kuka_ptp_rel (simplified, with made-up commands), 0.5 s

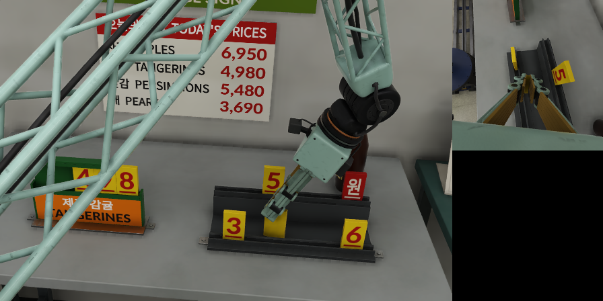R joints 36 53 95 36 48 43, 748 -348 84, 14 44 -89, 95 -30 0, 9. Torso joints 147. Camera -213 -292 774, 87 5 -50, 7 -100 3

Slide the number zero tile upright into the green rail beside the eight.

PTP_REL {A1 0.01, A2 -2.54, A3 0.34, A4 -0.71, A5 1.55, A6 2.10}
GRIP(0.2)
